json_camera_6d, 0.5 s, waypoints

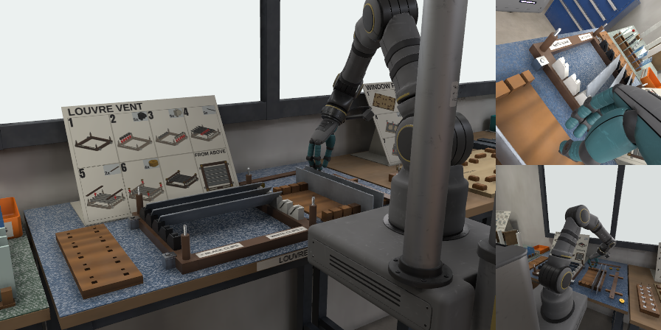R 188 -1 1186, 3 94 33, -78 23 -58, 13, tips 12 27 104, 20 52 105, 5 52 105. Base. Camera 421, -1 -96 -26
{"arm": {"position": [0.188, -0.001, 1.186], "rotation": [0.626, 0.243, -0.741, -0.779, 0.227, -0.584], "gripper": 0.013, "thumb": [0.012, 0.027, 0.104], "index": [0.020, 0.052, 0.105], "middle": [0.005, 0.052, 0.105]}, "base": [0.000, 0.000, 0.000]}

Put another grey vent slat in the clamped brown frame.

{"arm": {"position": [0.216, 0.014, 1.211], "rotation": [0.510, 0.218, -0.832, -0.860, 0.145, -0.490], "gripper": 0.013, "thumb": [0.012, 0.027, 0.105], "index": [0.020, 0.053, 0.105], "middle": [0.005, 0.052, 0.105]}, "base": [0.000, -0.001, 0.000]}
